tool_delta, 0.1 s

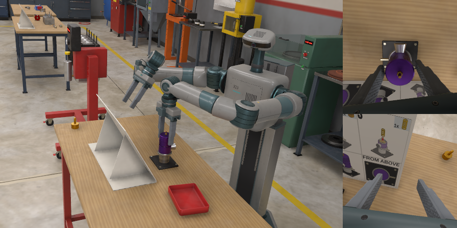R -160 643 1653, -47 84 -28, -51 0 86, 80. L 36 725 1447, 0 100 0, 57 0 -82, 72. Base. Camera 850, 3 38 92, 100 -8 0

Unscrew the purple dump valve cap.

R500500500500500500500 L500499500500500503460 B500500500
